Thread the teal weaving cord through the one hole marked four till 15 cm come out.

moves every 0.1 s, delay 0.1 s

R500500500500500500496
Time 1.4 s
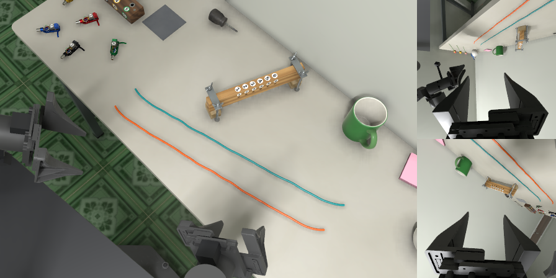C567 R515679291537534587411540522075 L442674322592540501494512599075

R504503502500504502500
R510507506501511505497
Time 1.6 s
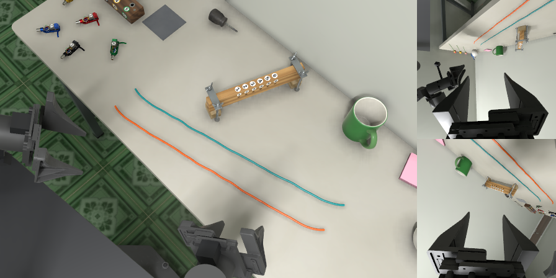C567 R515679291537535586411540522071 L442674322592540501493512599075

R515508509502517507500
R516508510503519508496
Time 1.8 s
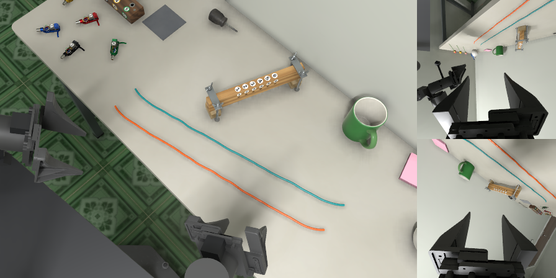C567 R518681292543536583412536530068 L442674322592540501493512599075

R517507511503520508500
R518506512503519507497
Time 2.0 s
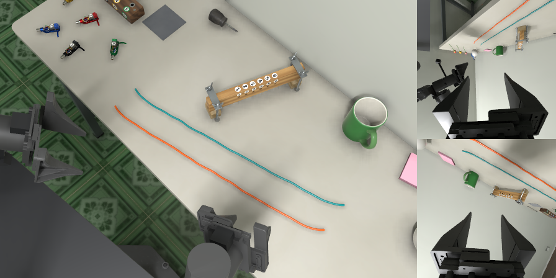C567 R521684293551539577415531542064 L442674322592540501493512599075

R518504513504519507500
R518504513504519507496
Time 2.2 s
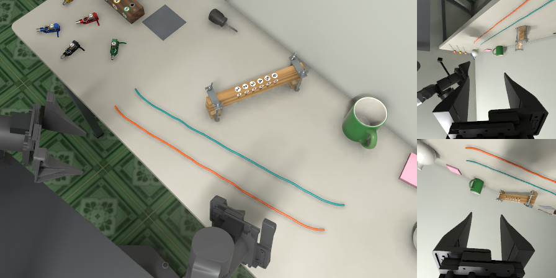C567 R525686295559541569419527553061 L442674322592540501493512599075

R517505513504519507500
R517506512504520508497
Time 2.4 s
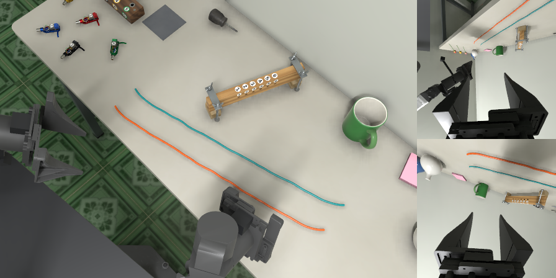C567 R528688297565543562426522563057 L442674322592540501493512599075

R518506511504520508500
R519507511503520507496
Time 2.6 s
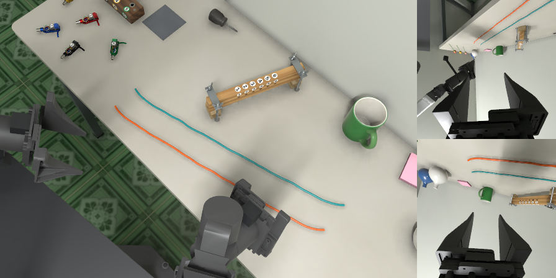C567 R531690299571547552436515575054 L442674322592540501493512599075

R518509510502520507500
R518511509502520508497
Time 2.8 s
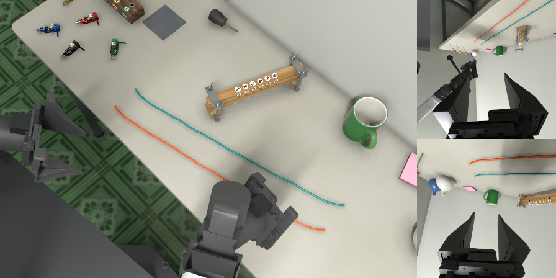C567 R535692302575549543445511583050 L442674322592540501493512599075

R518510509502520508500
R518510508501520508496
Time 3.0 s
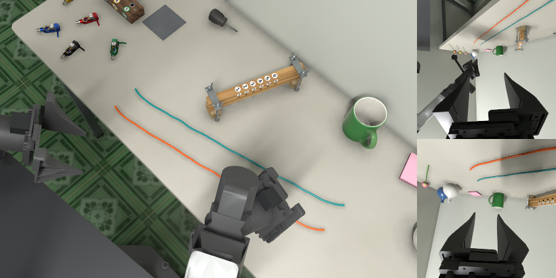C567 R538694303577553534456506590047 L442674322592540501493512599075

R518510508501520508500
R517511508501520508497
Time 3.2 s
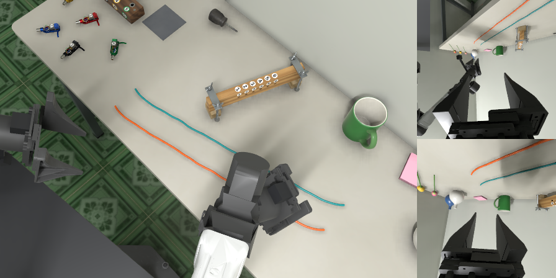C567 R540696305578557527465504594043 L442674322592540501493512599075

R517512508501520508500
R517512508501520508497
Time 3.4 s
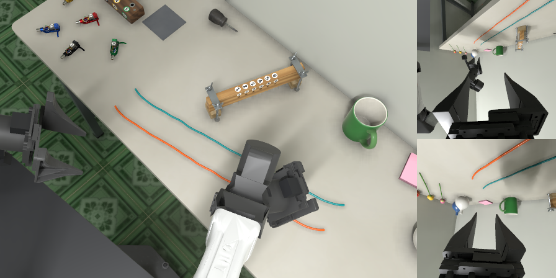C567 R543698306577561517477501597040 L442674322592540501493512599075

R517513507501520508500
R516515507501520508497
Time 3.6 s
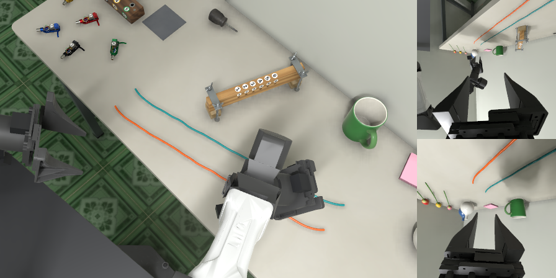C567 R546700308575565508490499600037 L442674322592540501493512599075

R515517507500519508500
R515519507500518508497
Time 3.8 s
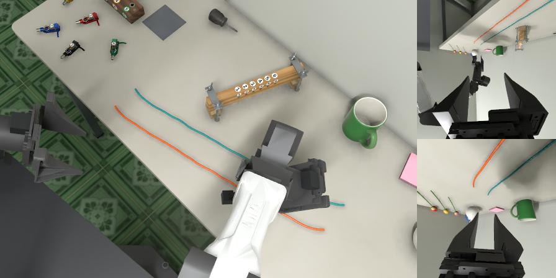C567 R549703310572569498504498600034 L442674322592540501493512599075

R516524508501518508500
R517530510501519508497
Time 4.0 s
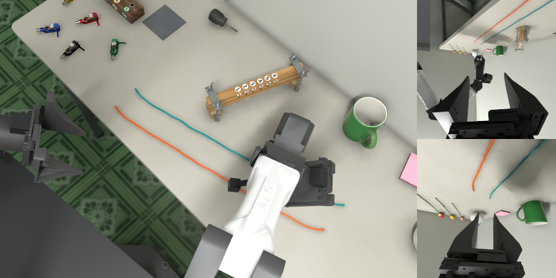C567 R552706311568573490515499599031 L442674322592540501493512599075

R518535511501519509500
R517536511501519509500
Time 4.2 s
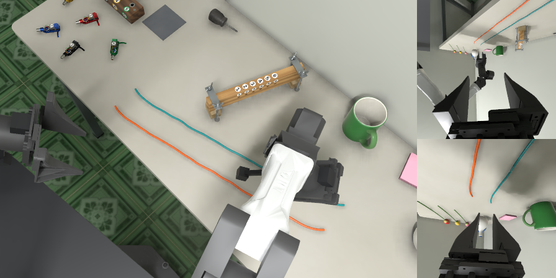C567 R556712314563576483528499596028 L442674322592540501493512599075

R515532509501517508500
R513526508500514506500
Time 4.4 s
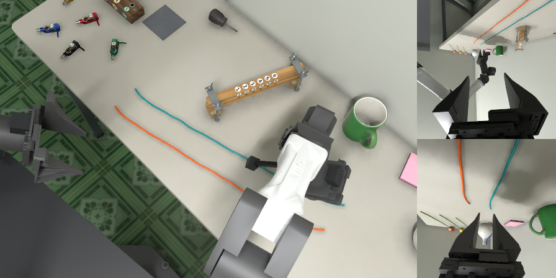C567 R559718316556580476540499592028 L442674322592540501493512599075

R509518505500509504500
R504511502500504503497
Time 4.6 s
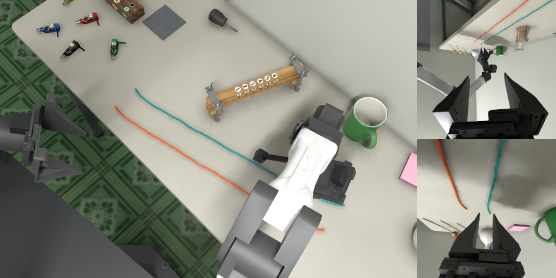C567 R562722318551581472547500588028 L442674322592540501493512599075

R501506499500502502497
hold
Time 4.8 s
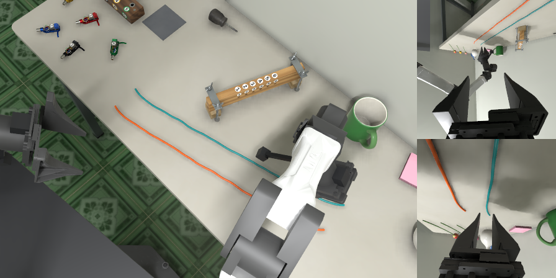C567 R562723318550582472549501587025 L442674322592540501493512599075

hold
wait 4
R504515495497499499497
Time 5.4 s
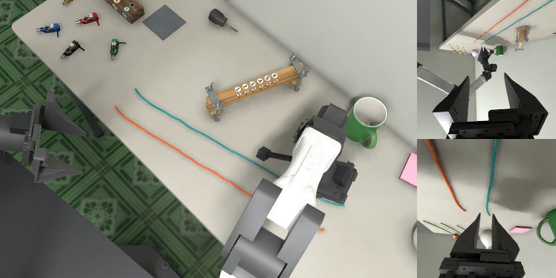C567 R562723318550582472549500587025 L442674322592540501493512599075

R508525491495497497494
R509527490495496496500
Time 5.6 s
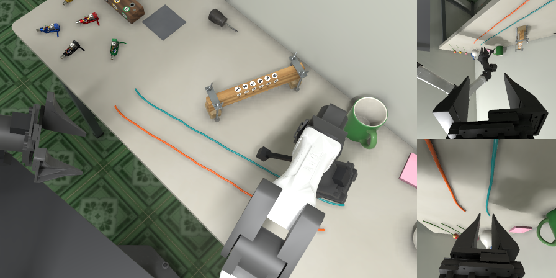C567 R563724318550582472548501587023 L442674322592540501494512599075

R506523491
R503519493497499499500
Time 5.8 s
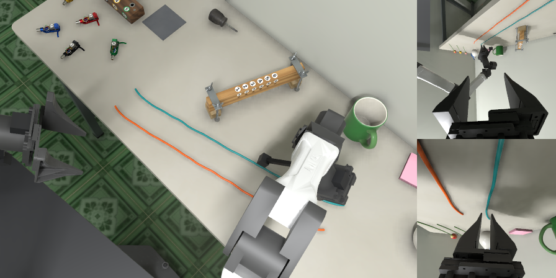C567 R564729316554579471546501589019 L442674322592540501493512599075

R501517494
R500513495
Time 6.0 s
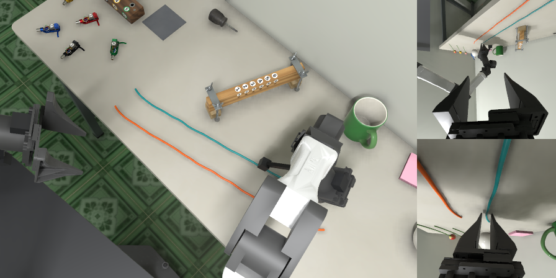C567 R565732316555578471545501589019 L442674322592540501493512599075

R500512495498500500481
hold
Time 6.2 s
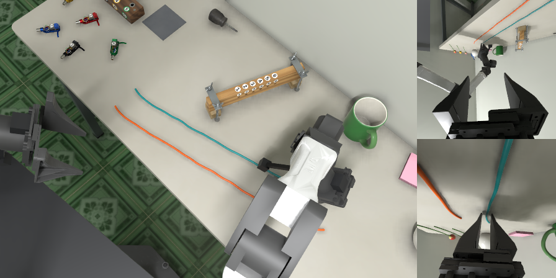C567 R565732316555578471545501589019 L442674322592540501493512599075

hold
hold
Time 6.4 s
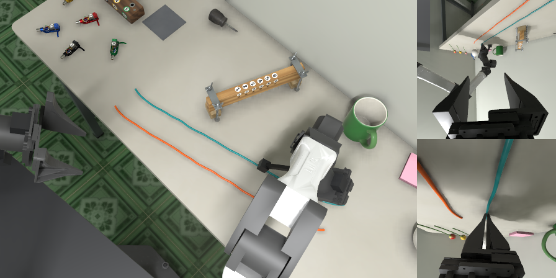C567 R565732316555578470545502589002 L442674322592540501493512599075

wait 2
R501498501498493498500 L507503506494495500496
R502484506496486495500 L514506511489490500492
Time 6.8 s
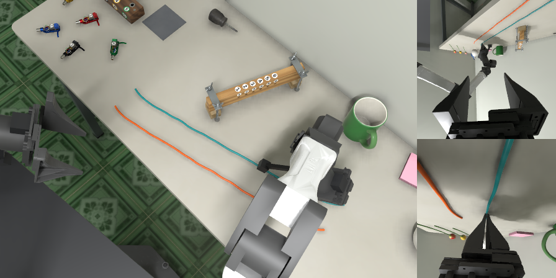C567 R565732316555578470545502589002 L442674322592540501493512599075

R503476508496483493500 L518508515486487500500
R503471512497481492500 L518508516485487500497
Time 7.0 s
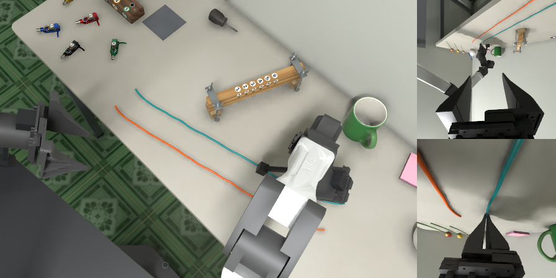C567 R565731316559576473537505593002 L445675324591540504487519597067

R503472516498481491500 L519508516484487500500
R502476517498481491500 L519507515484487499496
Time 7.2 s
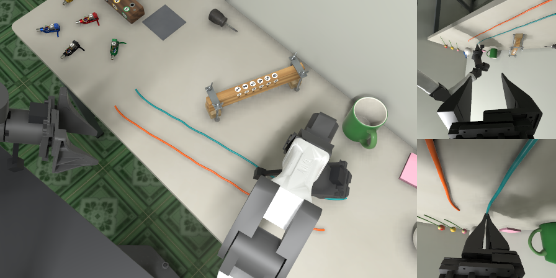C567 R565727317564573478525507597002 L448677327591542508478528594064

R500483516497481492500 L520505516485487499500
R498489514496481493500 L520504516485487498496
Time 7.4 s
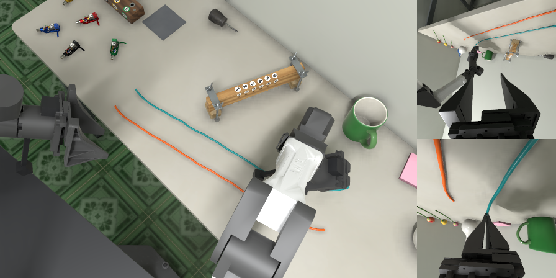C567 R565723321571569486513508599002 L452680330589544512470538588060

R497492514495481493500 L521503517485487498500
R496493515495481492500 L521503517485486498496
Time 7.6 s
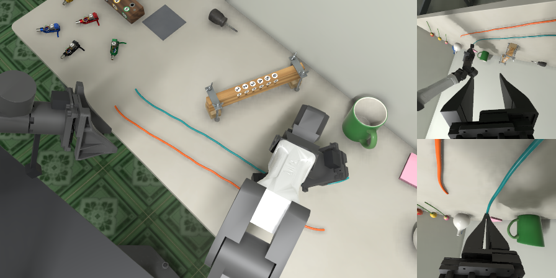C567 R565722323575566493500510599002 L455681333588545515463546580056

R495492516496482492500 L521503517485486499500
R495492517497482492500 L521504517485486499497
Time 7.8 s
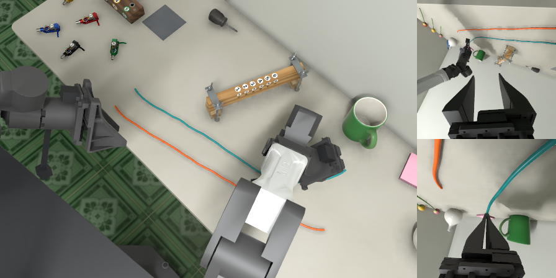C567 R564722326578562501488515598002 L459683336587546518456554571052

R495491517497481492500 L521505518485486499500
R494492517496481493500 L520505518486486499496
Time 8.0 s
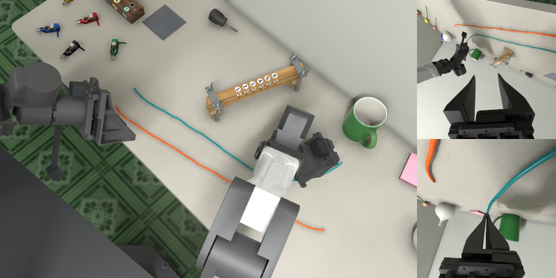C567 R563721329581559508477518596002 L462684339585548521450561561049

R493493517496481493500 L520505518486486499500
R492493518497480493500 L521505518485486499496
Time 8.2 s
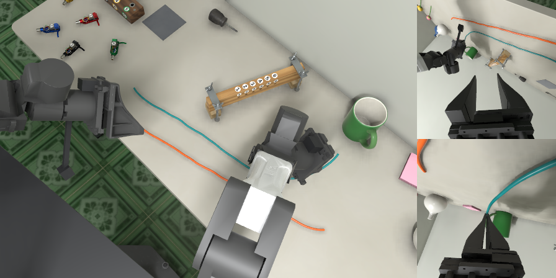C567 R562721332582555516466523591002 L466686342583551523445567550045

R490495517497480494500 L521506518485486499500
R489496517496480494500 L521507519485485500496
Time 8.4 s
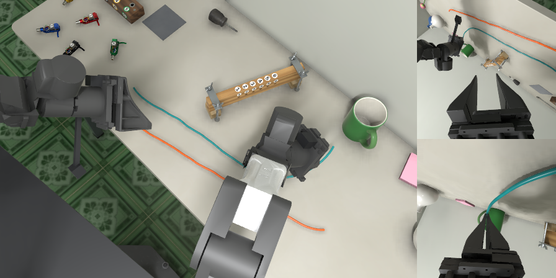C567 R561721336581552528453529584002 L470688345580554526440572535041

R488497518496480494500 L520510518485485500500
R486498519496480493500 L519512518485486500497
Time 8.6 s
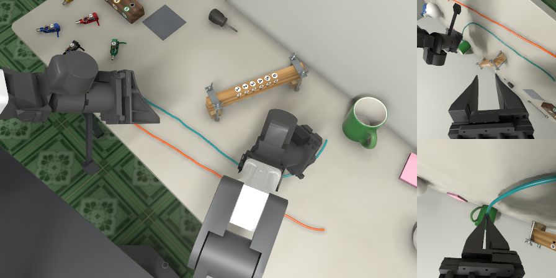C567 R559721338579550534446532578002 L473689347578556527438575525037

R484499519496480493500 L518515518486487500500
R482502517495481494500 L519516518488487500500
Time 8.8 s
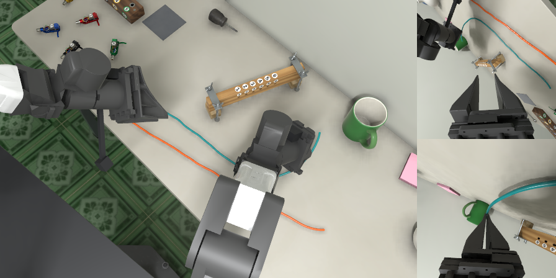C567 R557720341576548543438537569002 L477691350576559528437577511034

R481506515494481494500 L519519517489489500500
R480509514494480494500 L519523516489491499495
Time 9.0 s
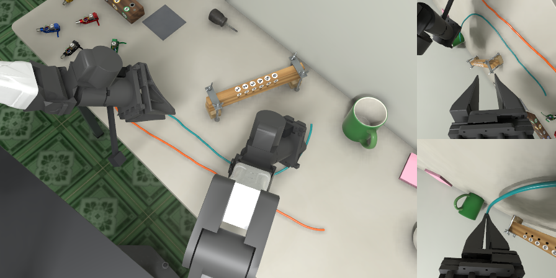C567 R553719346571545553430543557002 L481695354573562529436577497034

R481511514494480494500 L518526517490491499500
R481511514493480494500 L518527516490491499500
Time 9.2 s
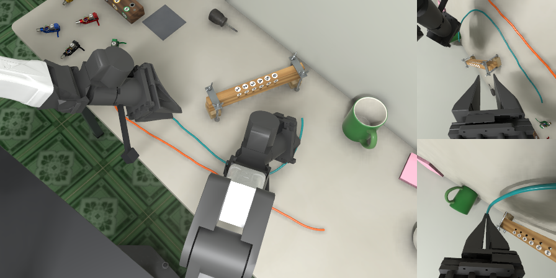C567 R551719348567544559426547549002 L483699356572563529436576490029

R480509514493481494500 L515523513492493499500
R481506515494481494500 L512517510494495499500
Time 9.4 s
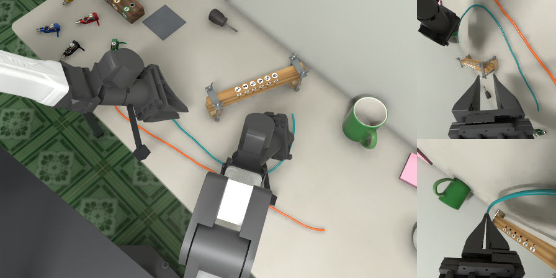C567 R547720351561544566423552537002 L487704359570565529437575481029

R483504518496481494500 L508510507496497499500
R485503520496481494500
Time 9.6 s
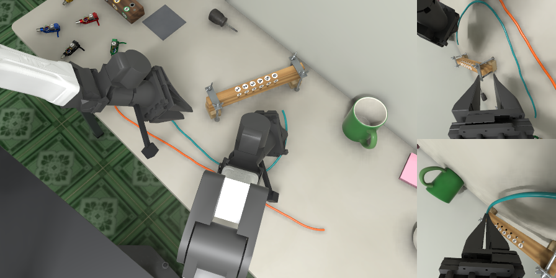C567 R544721354554544572421556526002 L488708361569567529438575476029

R487506520496482494500
R488508519496484495500
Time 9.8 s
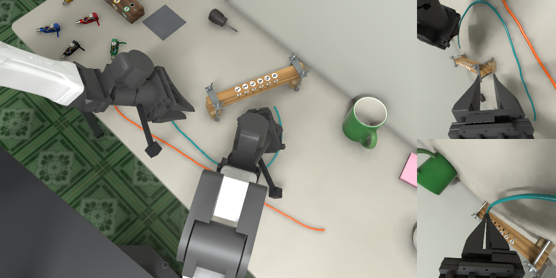C567 R541721358547544577421560514002 L489709361569567529438574474029

R491508515497491497500
R494505512
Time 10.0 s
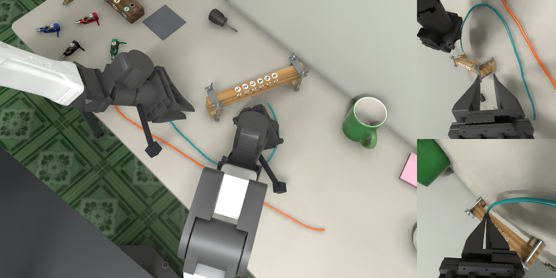C567 R539722361540544580422563504002 L489709361569567529438574474029

hold
R499504503499500500500
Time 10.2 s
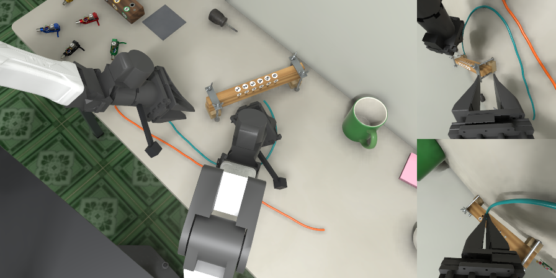C567 R538722363538544581423564502002 L489709361569567529438574474029

hold
R499505500
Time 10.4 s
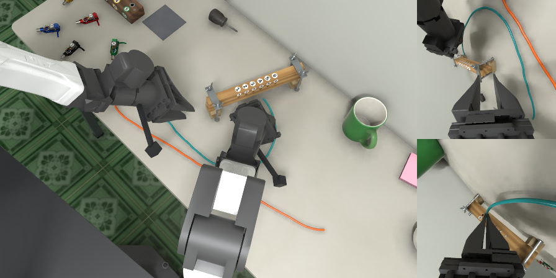C567 R538722364538544581423564502002 L489709361569567529438574474029

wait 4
R498507506499503500500
R497508511500506500500
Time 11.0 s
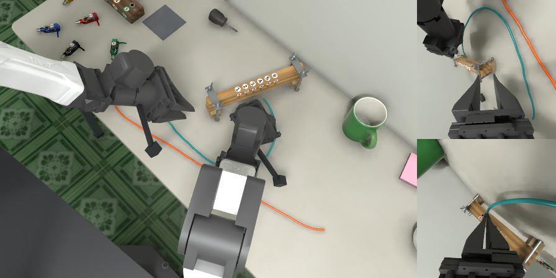C567 R538722364538544581423564502002 L489709361569567529438574474029

R495507514501506500500
R495506512500504500500
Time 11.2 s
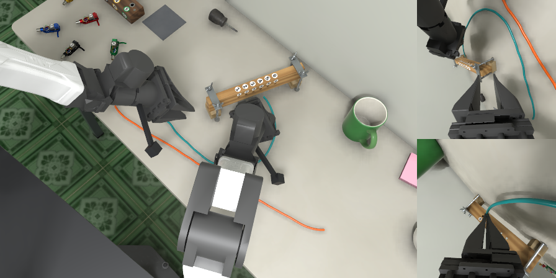C567 R538723367542543580423564506002 L489709361569567529438574474029

R496505508500502500500
hold
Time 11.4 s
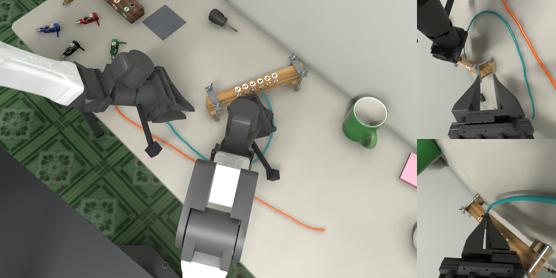C567 R537723369544543579423564508002 L489709361569567529438574474029

hold
hold
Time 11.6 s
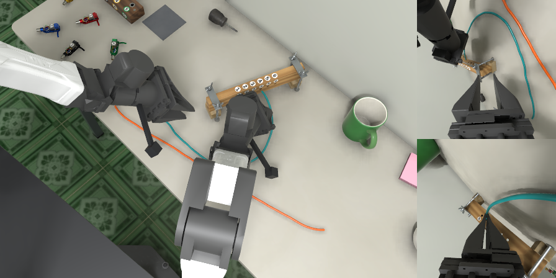C567 R537723370544542579424564508002 L489709361569567529438574474029

R499505502
R498505504
R498505505
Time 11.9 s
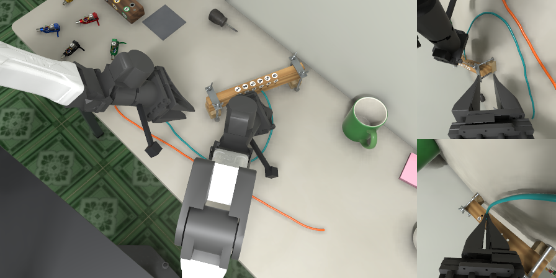C567 R537723370544542579424564508002 L489709361569567529438574474029

R497505506500500500500
R497505507
